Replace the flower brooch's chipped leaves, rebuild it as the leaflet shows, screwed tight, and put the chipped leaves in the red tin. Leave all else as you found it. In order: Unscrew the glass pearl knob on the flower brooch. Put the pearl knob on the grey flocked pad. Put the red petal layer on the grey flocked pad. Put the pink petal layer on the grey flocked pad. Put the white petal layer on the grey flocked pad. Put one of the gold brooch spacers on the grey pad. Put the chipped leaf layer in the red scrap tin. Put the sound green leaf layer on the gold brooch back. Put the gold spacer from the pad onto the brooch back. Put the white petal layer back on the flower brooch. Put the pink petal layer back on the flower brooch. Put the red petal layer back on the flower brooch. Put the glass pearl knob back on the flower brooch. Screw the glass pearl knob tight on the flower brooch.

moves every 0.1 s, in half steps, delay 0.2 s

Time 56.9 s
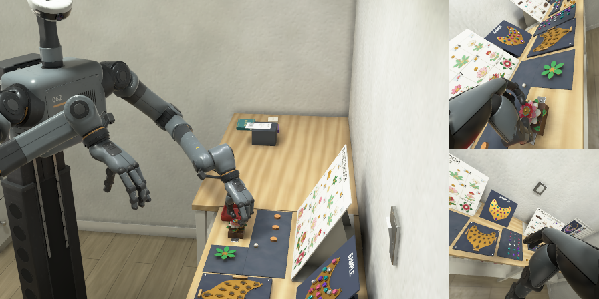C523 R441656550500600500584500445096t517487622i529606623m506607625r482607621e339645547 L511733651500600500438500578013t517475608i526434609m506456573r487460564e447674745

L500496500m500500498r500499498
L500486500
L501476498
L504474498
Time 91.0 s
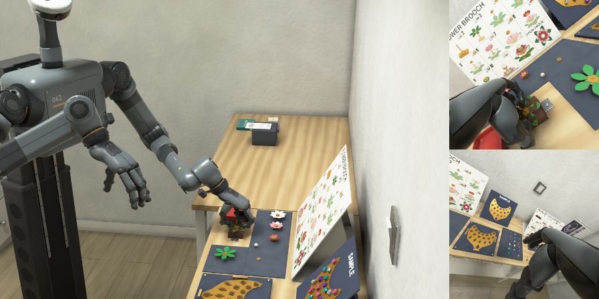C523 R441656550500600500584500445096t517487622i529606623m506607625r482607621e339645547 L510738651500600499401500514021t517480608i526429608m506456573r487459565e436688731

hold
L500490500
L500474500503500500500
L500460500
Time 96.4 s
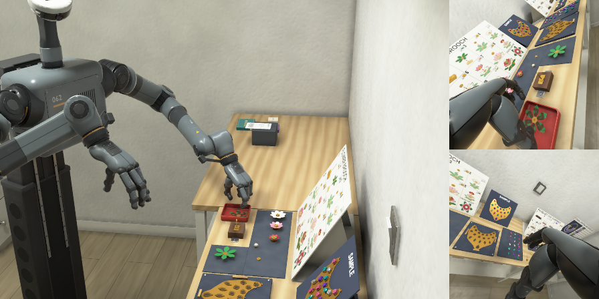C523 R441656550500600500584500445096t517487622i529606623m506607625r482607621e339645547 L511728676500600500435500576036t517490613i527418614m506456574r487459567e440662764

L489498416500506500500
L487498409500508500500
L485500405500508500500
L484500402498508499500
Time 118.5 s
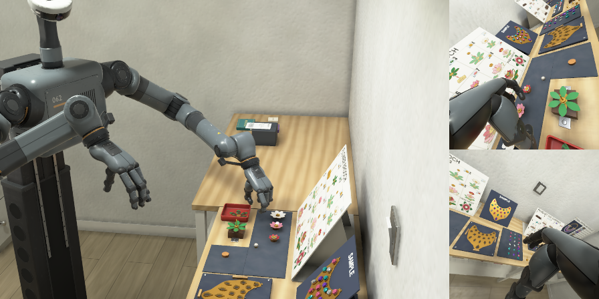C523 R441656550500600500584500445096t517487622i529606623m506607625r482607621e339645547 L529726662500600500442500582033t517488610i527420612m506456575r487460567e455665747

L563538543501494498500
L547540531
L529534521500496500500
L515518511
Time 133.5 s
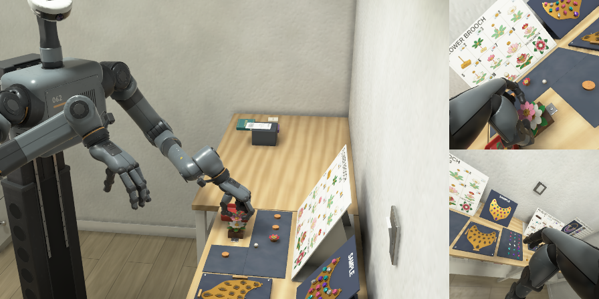C523 R441656550500600500584500445096t517487622i529606623m506607625r482607621e339645547 L511730651500600500403500523018t517478608i526432609m506456570r487460561e439686734

L500510500
L500510500
L500508500
L500508500
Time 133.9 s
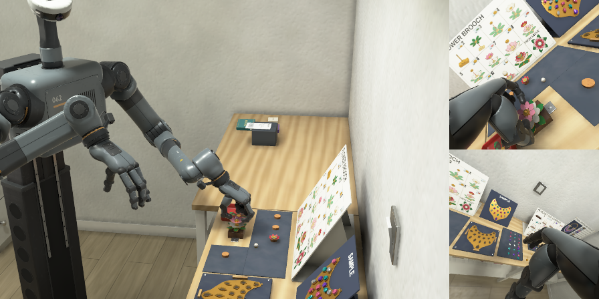C523 R441656550500600500584500445096t517487622i529606623m506607625r482607621e339645547 L511732651500600500403500523018t517478608i526432609m506456570r487460561e438686734

L500510500
L500510500
L499508502
L500500500
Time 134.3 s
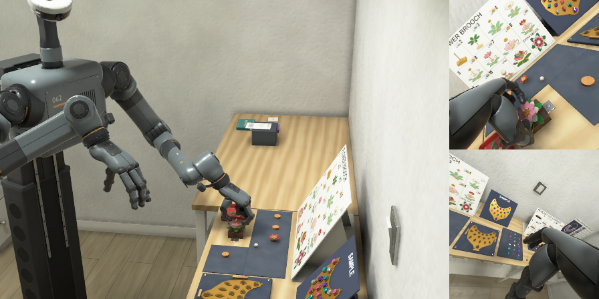C523 R441656550500600500584500445096t517487622i529606623m506607625r482607621e339645547 L511734651500600500403500523018t517478608i526432609m506456570r487460561e438686734

hold
hold
hold
L499500502
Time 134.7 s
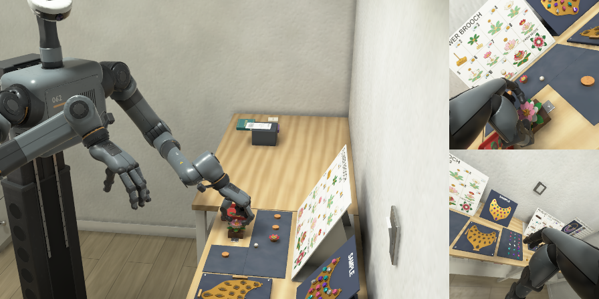C523 R441656550500600500584500445096t517487622i529606623m506607625r482607621e339645547 L511734651500600500403500523018t517478608i526432609m506456570r487460561e438686734

hold
hold
Lt501499499i500502499
Lt500499500i500501500
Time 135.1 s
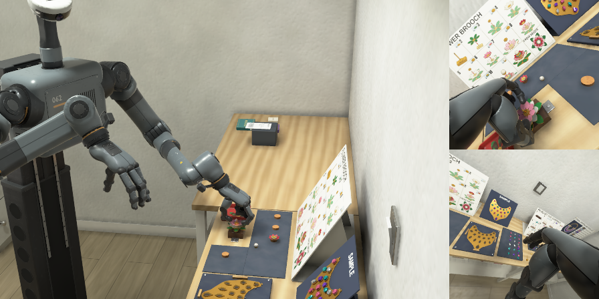C523 R441656550500600500584500445096t517487622i529606623m506607625r482607621e339645547 L511734651500600500403500523018t517478608i526432609m506456570r487460561e438686734

Lt500501500i500499500
Lt500502500i500498500
Lt500503500i500497500
Lt500504500i501494500m500500501r500500501
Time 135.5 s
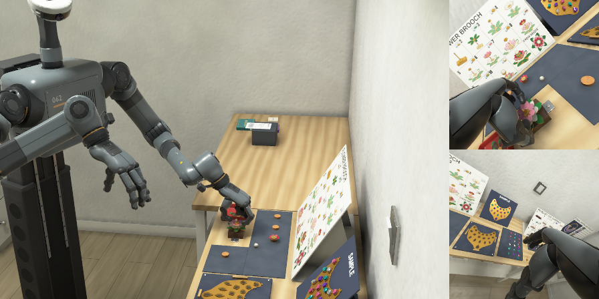C523 R441656550500600500584500445096t517487622i529606623m506607625r482607621e339645547 L511734651500600500403500523018t517479608i526431609m506456570r487460561e438686734

Lt500506501i501492500m500500503r500500503
Lt500504500m500500504r500500504
Lm500500504
Lr500500502
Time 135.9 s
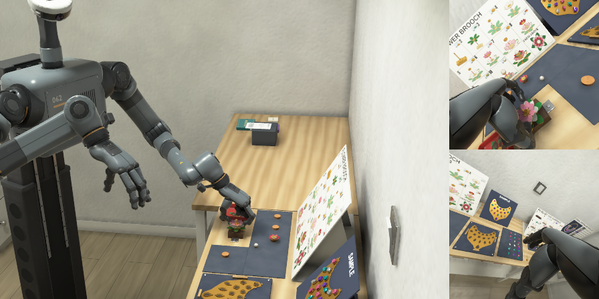C523 R441656550500600500584500445096t517487622i529606623m506607625r482607621e339645547 L511734651500600500403500523027t517484609i527424609m506456571r487460563e438686734

hold
Lr500500501
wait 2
L500484500
L500468500
L503464500
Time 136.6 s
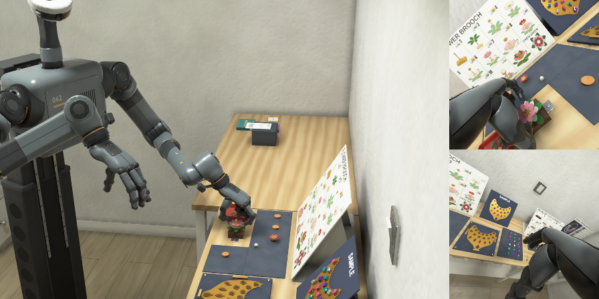C523 R441656550500600500584500445096t517487622i529606623m506607625r482607621e339645547 L511734651500600500403500523029t517485608i527422609m506456574r487460566e438686734

L507468497500502500500
L517480493500510500500
L529494487500516500500
L540502482500522500500
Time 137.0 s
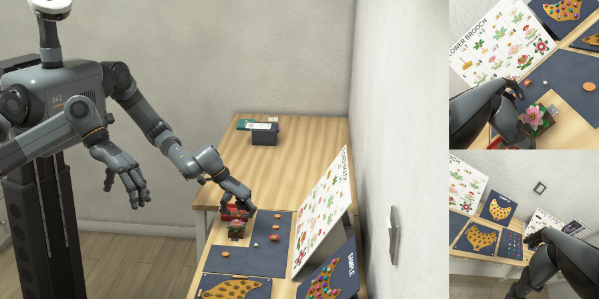C523 R441656550500600500584500445096t517487622i529606623m506607625r482607621e339645547 L511727651500600500403500524029t517485608i527422609m506456575r487460566e439686734

L551500477500528500500
L558500475500532500500
L560500474500532500500
L560500474500532500500
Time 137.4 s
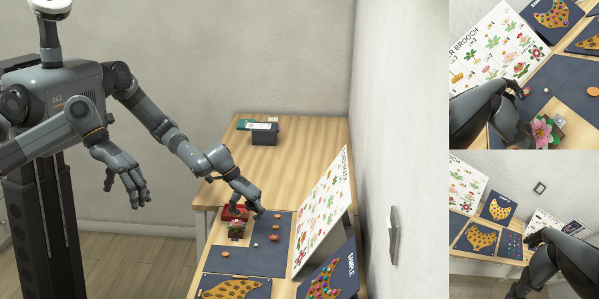C523 R441656550500600500584500445096t517487622i529606623m506607625r482607621e339645547 L520727647500600500408500540029t517485608i527422609m506456575r487460566e446682732

L558502475497532500500
L551518477497530500500
L543534482498524499500
L532538486498518499500
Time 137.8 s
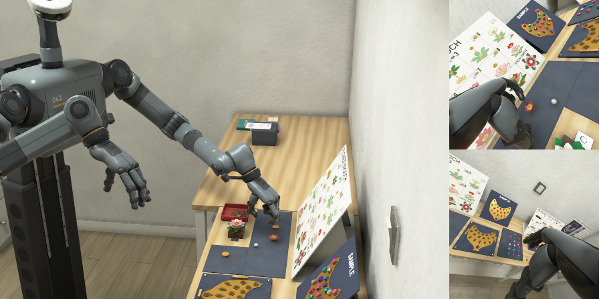C523 R441656550500600500584500445096t517487622i529606623m506607625r482607621e339645547 L533727641499600500421499561029t517485608i527422609m506456575r487460566e457676726

L521534491498512499500
L509520494
L500506500
L499500502
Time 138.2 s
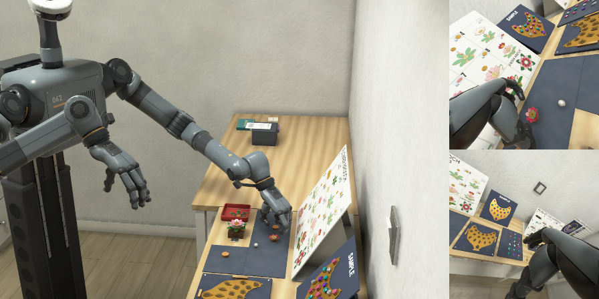C523 R441656550500600500584500445096t517487622i529606623m506607625r482607621e339645547 L541734638499600500431500572029t517485608i527422609m506456575r487460566e461673718

hold
L500502500t501498499i500502499
L500510500t501499500i500502500
L498518499502502501500t501497499i500503499m500500498r500500498
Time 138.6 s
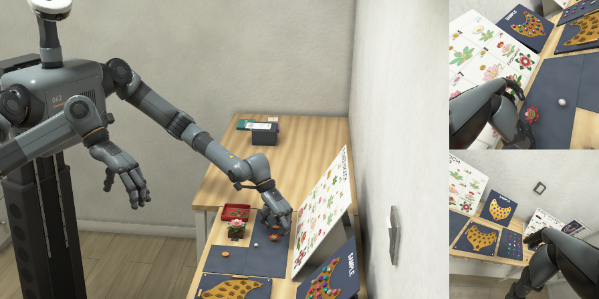C523 R441656550500600500584500445096t517487622i529606623m506607625r482607621e339645547 L541735638500600499431500572029t517485608i527422609m506456575r487460566e461673718

L498518499t500499500i500501500m500500501r500500501
L500516500t500497499i500502499m500500499r500500499
L499514502t500499500i500501500m500500501r500500501
L499512502
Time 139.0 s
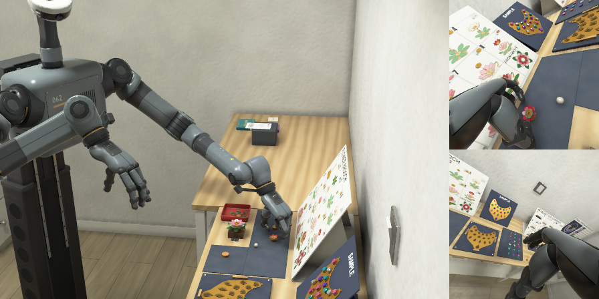C523 R441656550500600500584500445096t517487622i529606623m506607625r482607621e339645547 L541738637499600500432499573026t518483607i527425609m506456574r487460565e461673716

L500508500501502498500i500500501
hold
hold
hold
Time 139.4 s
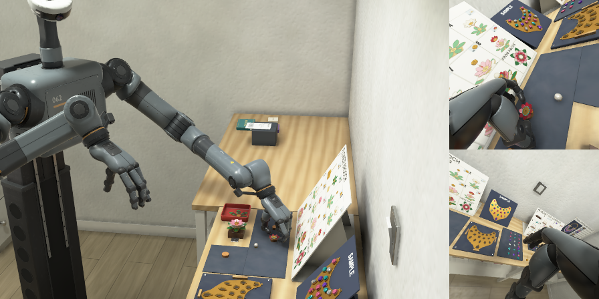C523 R441656550500600500584500445096t517487622i529606623m506607625r482607621e339645547 L541741637500600501432499573024t518482607i527426609m506456574r487460566e461674715

Lt500495500i500505500
hold
Li500505500
Li500505500
Lt500499500i500505500
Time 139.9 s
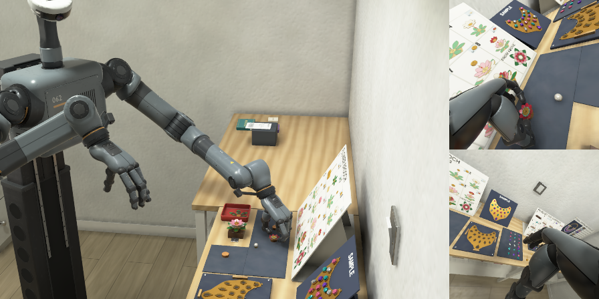C523 R441656550500600500584500445096t517487622i529606623m506607625r482607621e339645547 L541741637500600501432500574019t518479608i526429609m506456575r487460566e461674715

Lt500498500i500505500
Lt499497500i499505500
Lt499496500i499505500
Lt500499499i500502499
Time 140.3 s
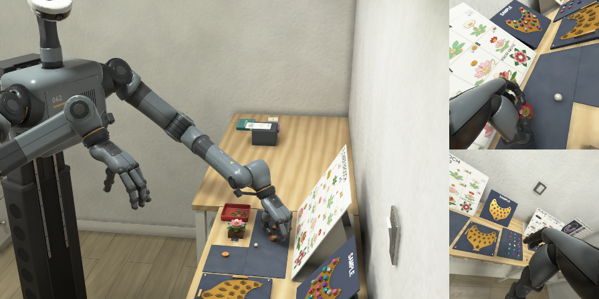C523 R441656550500600500584500445096t517487622i529606623m506607625r482607621e339645547 L541741637500600501432500574014t518476608i526435609m506456575r487460566e461674715

Lm500500498r500500498
Lt502497499i500504498m500500497r500500497
Lt501497499
Lm500500497r500500497
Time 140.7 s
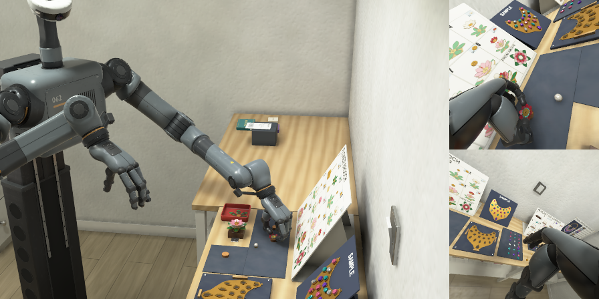C523 R441656550500600500584500445096t517487622i529606623m506607625r482607621e339645547 L541741637500600501432500574013t517476608i526436609m506456574r487460566e461674715

hold
hold
L500490500
L499476502497498500500
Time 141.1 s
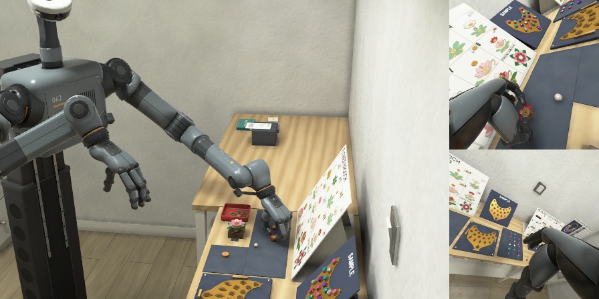C523 R441656550500600500584500445096t517487622i529606623m506607625r482607621e339645547 L541741637500600501432500574012t517475608i526436610m506456570r487459562e461674715

L487462508497496500500
L469454515500492500500e491500547
L448454521502486501500
L429462530502482501500
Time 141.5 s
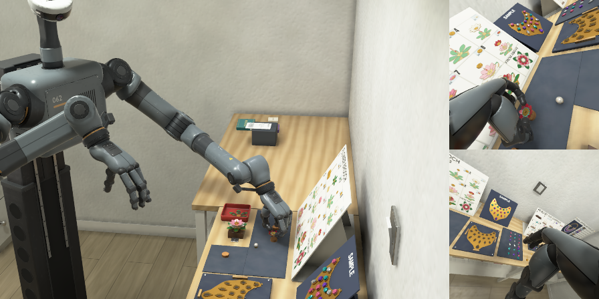C523 R441656550500600500584500445096t517487622i529606623m506607625r482607621e339645547 L539736638500600499431500572012t517475608i526436610m506456570r487460562e460674719

L420478536500480500500
L416492538500480500500
L424500534500480500500
L437502526502484501500
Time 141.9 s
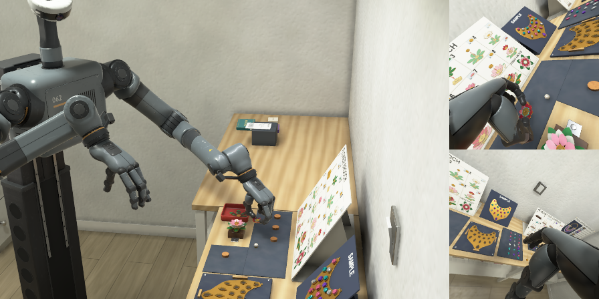C523 R441656550500600500584500445096t517487622i529606623m506607625r482607621e339645547 L525728644500600500422501563012t517475608i526435610m506456570r487460562e453677733

L459502515502490501500
L483504507
L493504503500498503500
L499504502
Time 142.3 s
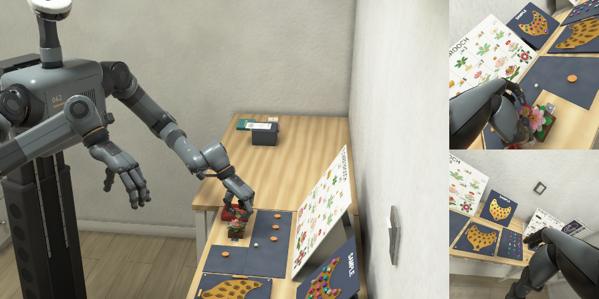C523 R441656550500600500584500445096t517487622i529606623m506607625r482607621e339645547 L512728650501600500415501553012t517475608i526435610m506456570r487460562e443681740

L500502500
hold
hold
hold
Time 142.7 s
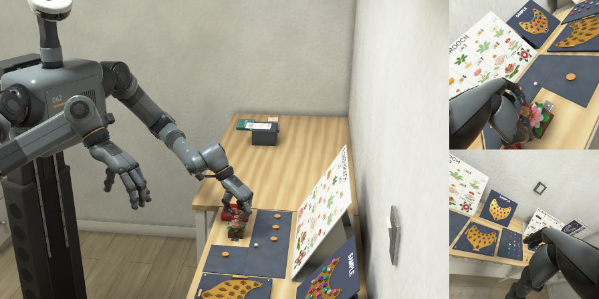C523 R441656550500600500584500445096t517487622i529606623m506607625r482607621e339645547 L511728651500600500415500552012t517475608i526435610m506456570r487460562e442681741

hold
L500504500
L500510500
L500512500
L500512500
L500512500
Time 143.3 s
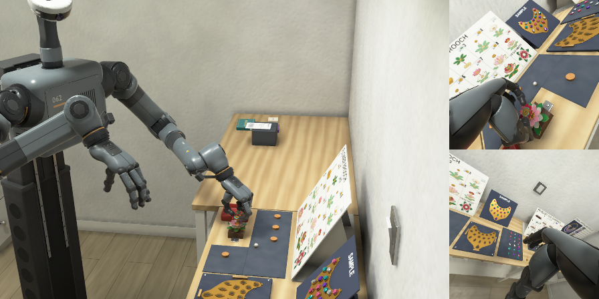C523 R441656550500600500584500445096t517487622i529606623m506607625r482607621e339645547 L511730651499600500415500552012t517475608i526435610m506456570r487460562e442681740

L500510500
L500510500
L500510500
L500506500
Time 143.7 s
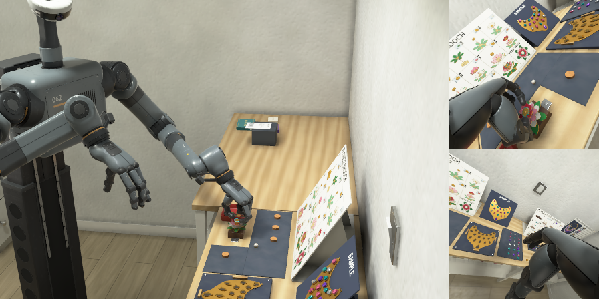C523 R441656550500600500584500445096t517487622i529606623m506607625r482607621e339645547 L511732651499600500415500552012t517475608i526435610m506456570r487460562e441682740

L500500500
hold
hold
hold
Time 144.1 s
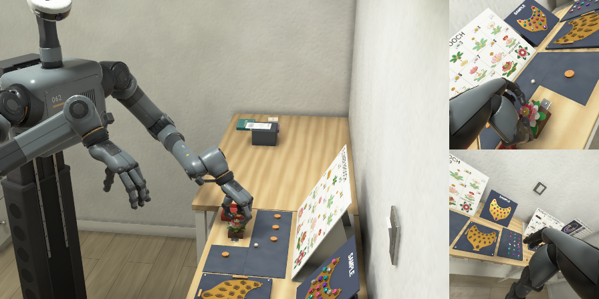C523 R441656550500600500584500445096t517487622i529606623m506607625r482607621e339645547 L511733651500600500415500552012t517475608i526436610m506456570r487460562e441682740

hold
hold
Lt501498499i499504498m500500499
Lt501499500i500501500
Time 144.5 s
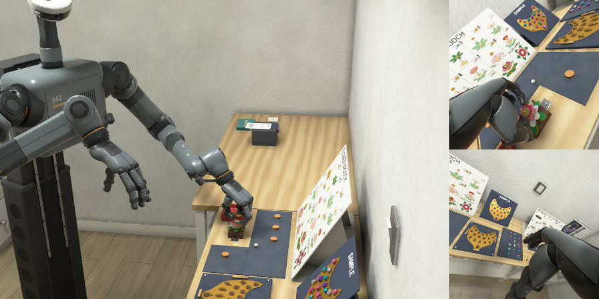C523 R441656550500600500584500445096t517487622i529606623m506607625r482607621e339645547 L511733651500600500415500552012t517475608i526436610m506456570r487460562e441682740

L499500502t500501500i500499500m500500501
Lm500500501
Lt500503500i500498500
Lt500503500i500497500
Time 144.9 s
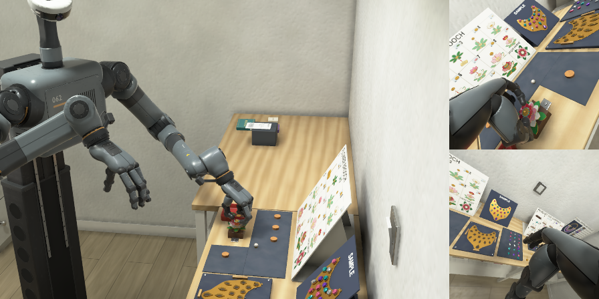C523 R441656550500600500584500445096t517487622i529606623m506607625r482607621e339645547 L511733651499600500415500552013t517475608i526435610m506456569r487460562e441682740

Lt500507500i501491500m500500502r500500502
Lt500507499i501490499m500500503r500500503
Lt500505499m500500503r500500504
Lt500502500m500500503
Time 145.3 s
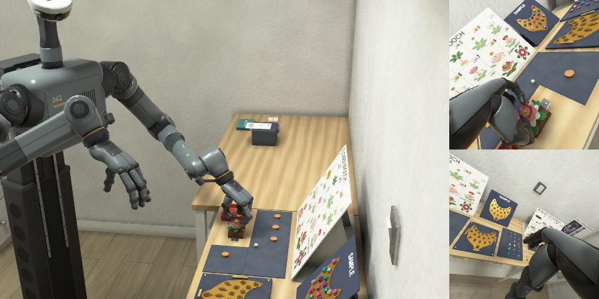C523 R441656550500600500584500445096t517487622i529606623m506607625r482607621e339645547 L511733651499600500415500552018t517479608i526431610m506456571r487460562e441682740

Lr500500502
hold
Li500501500
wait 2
L500486500
L500472500
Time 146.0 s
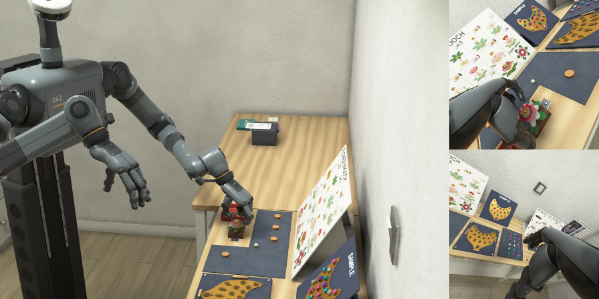C523 R441656550500600500584500445096t517487622i529606623m506607625r482607621e339645547 L511733651499600500415500552027t517484608i527424609m506456575r487460566e441682740

L500468500
L500472500
L500476500
L500482500
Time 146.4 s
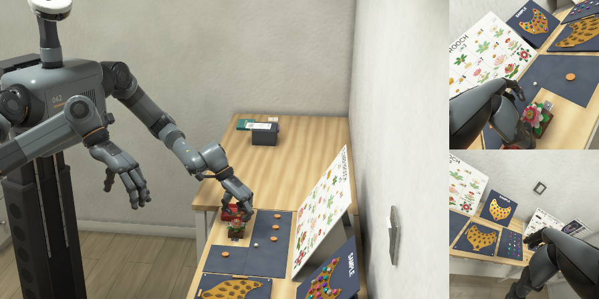C523 R441656550500600500584500445096t517487622i529606623m506607625r482607621e339645547 L511728651500600500415500552027t517484608i527424609m506456575r487460567e442681740

L501490498
hold
hold
hold
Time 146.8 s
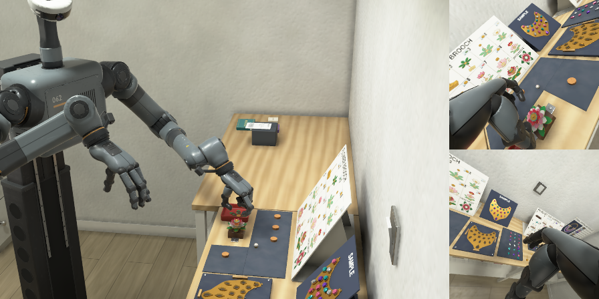C523 R441656550500600500584500445096t517487622i529606623m506607625r482607621e339645547 L511724651500600500415500552027t517484608i527424609m506456575r487460567e443680741

Lt500500501i500499502m500500501
Lt500504507i500492509m500499511
Lt500514514i501481515m500485534
Lt500525513i502476512m500463546
Lt500523507i502482506m500442537
Lm500455517
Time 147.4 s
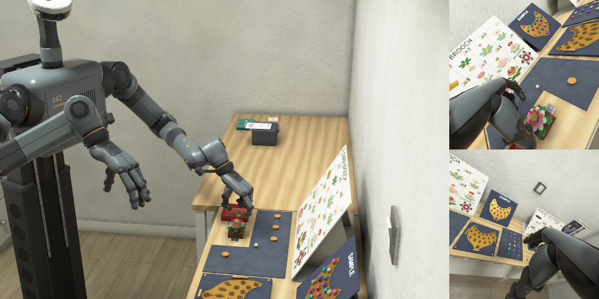C523 R441656550500600500584500445096t517487622i529606623m506607625r482607621e339645547 L511724651500600500415500552036t517488615i527415619m506455588r487460567e443680741

Lt500506499i500495499m500472502
Lt500503499m500488499
hold
hold
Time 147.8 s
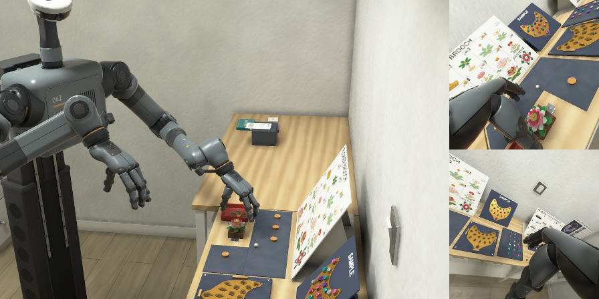C523 R441656550500600500584500445096t517487622i529606623m506607625r482607621e339645547 L511724651500600500415500552096t517511622i529396624m506400625r487460567e443680741

L501498498501498498500t500491502i500503501m500503500
L502498497501496498500t500485502i499508501m500510500
L503500492500492500500t500483502i499512501m500511500
L504500488498488499500t500487500i499513500m500511500
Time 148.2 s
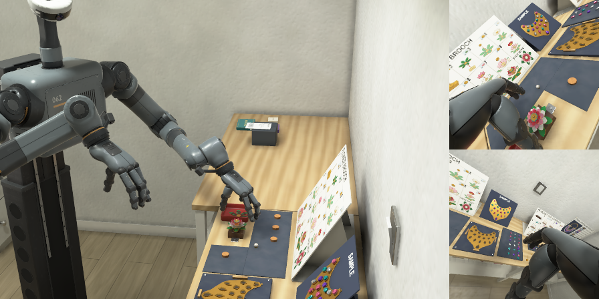C523 R441656550500600500584500445096t517487622i529606623m506607625r482607621e339645547 L511724650500600500415500552096t517511622i529394624m506394625r487460567e443680740

L508500486500484500500t500489500i499511500m500511500
L509500484500482500500t500488500i499512500m500512500
L511500481500480500500t500489500i499512500m500512500
L511500478500476500500t500490500i499511500m500512500
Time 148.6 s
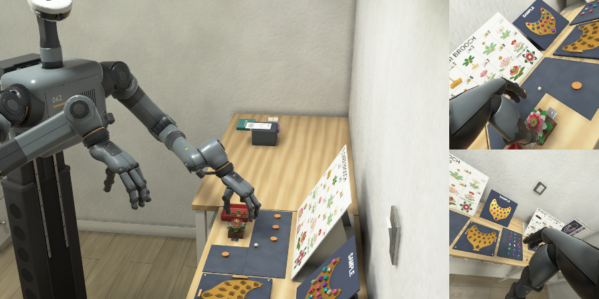C523 R441656550500600500584500445096t517487622i529606623m506607625r482607621e339645547 L512724648500600500410500544067t517493624i528410625m506408625r487460567e443682736

L513500475501474498500t500492500i499512500m500512500
L513500475501472498500t500498500i500505500m500506500
L514498473501472498500t500498500i500505500m500506500
L514500473500472500500m500502500
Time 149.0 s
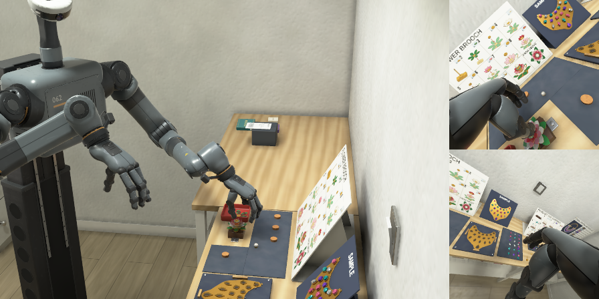C523 R441656550500600500584500445096t517487622i529606623m506607625r482607621e339645547 L515724643500600500404500528040t517480624i526424625m506423625r487460567e444685728

L514500473500470500500t500497499i500503499m500503499r500500498
L514500473501470498500t500499500i500501500r500500501
L514500473501472498500t500499500m500501500r500500501
L513500475500472500500r500500501
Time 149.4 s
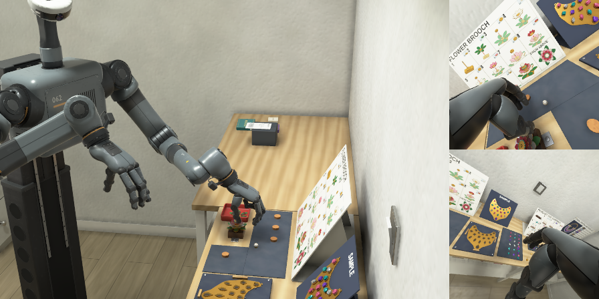C523 R441656550500600500584500445096t517487622i529606623m506607625r482607621e339645547 L518724638500600500400500505033t517478624i526429625m506428625r487460566e445686716

L512498477500474500500
L511498478501476498500
L511502481501478498500
L510510483500480500500
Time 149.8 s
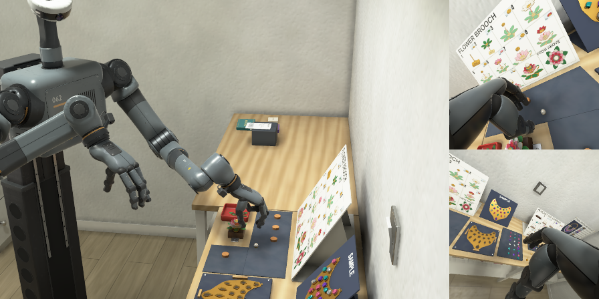C523 R441656550500600500584500445096t517487622i529606623m506607625r482607621e339645547 L521724632500600500401500484032t517477624i526429625m506429625r487460567e447685704

L508526486500484500500
L507540487500486500500
L504540491498490499500e503494482
L504532495
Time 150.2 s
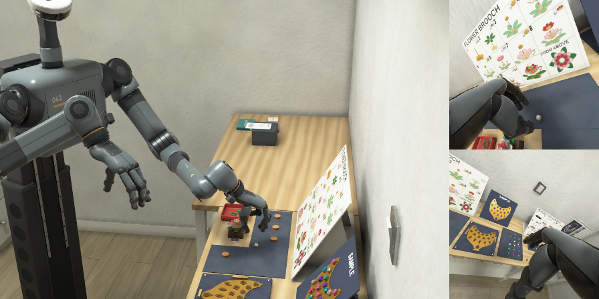C523 R441656550500600500584500445096t517487622i529606623m506607625r482607621e339645547 L523727628500600500405500469032t517477624i526429625m506429625r487460567e448683695

L501518498500498500500
hold
hold
hold
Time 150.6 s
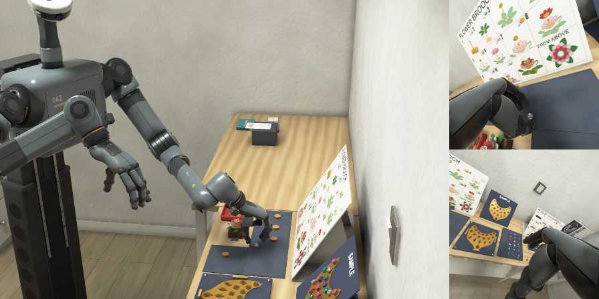C523 R441656550500600500584500445096t517487622i529606623m506607625r482607621e339645547 L524734627500600500407500464032t517477624i526429625m506429625r487460567e448682692

L500502503t500495500i499505500m500505500
L501506506
L501508506t500495500i499505500m500505500
L500510503t500497499m500501499
L500510500t500496499i500502499m500502499r500500498
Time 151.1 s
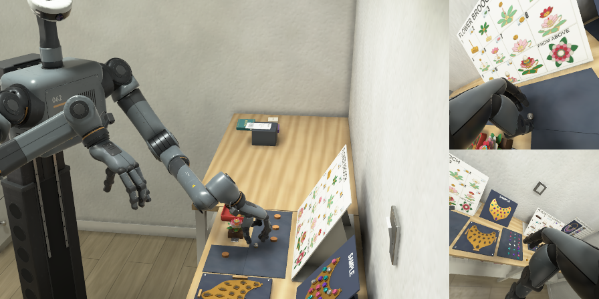C523 R441656550500600500584500445096t517487622i529606623m506607625r482607621e339645547 L524735627500600500407500464025t517474624i525433625m506433625r487460567e448682692

L498508499t500499500i500501500m500501500r500501500
L500508500t500498500i500502500m500502500r500500498
L500510500r500500498
L500508500t500501500i500499500m500500501r500500501
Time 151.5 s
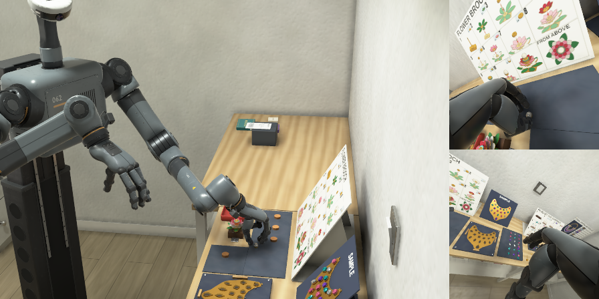C523 R441656550500600500584500445096t517487622i529606623m506607625r482607621e339645547 L524737627500600500407500464018t517470623i525436624m506435624r487460566e448682692

L500508500i500499500r500500502
L500510500
L500510500
Lm500500499
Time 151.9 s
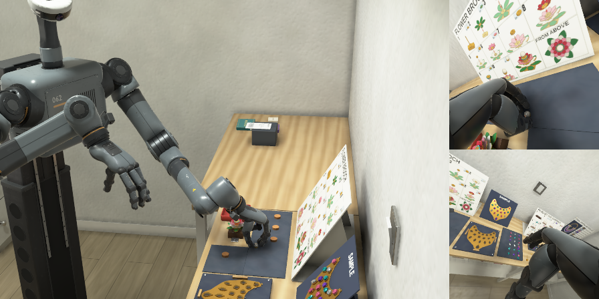C523 R441656550500600500584500445096t517487622i529606623m506607625r482607621e339645547 L524739627500600500407500464018t517470623i525436625m506435625r487460566e448682692

L499500502
hold
hold
L500500500
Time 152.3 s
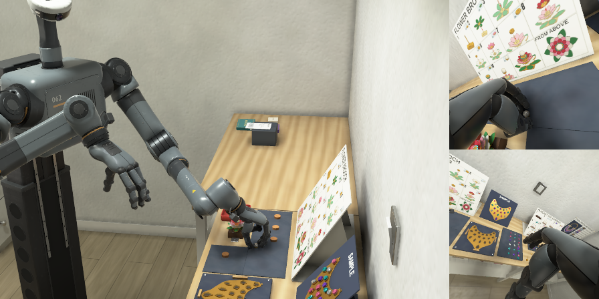C523 R441656550500600500584500445096t517487622i529606623m506607625r482607621e339645547 L524739627500600500407500464019t517471623i525436625m506436624r487460567e448682692

Li500499500
hold
Lt500496500i500505500m500504500
Li500504500
Li500505500m500504500
Lt500497500i500505500m500504500
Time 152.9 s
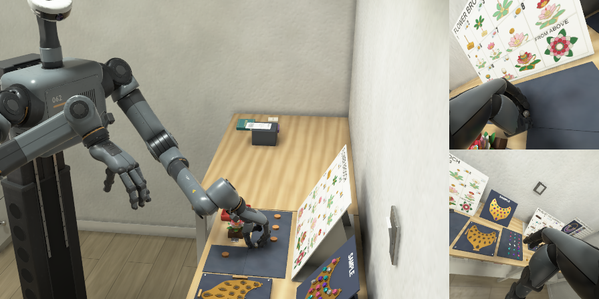C523 R441656550500600500584500445096t517487622i529606623m506607625r482607621e339645547 L524739627500600500407500464016t517469623i525437625m506437624r487460567e448683692

Lt500497500i500505500m500504500
Lt500497500i499506500m500504500
Lt500501500i500501499m500505500
Li500500499m500505500
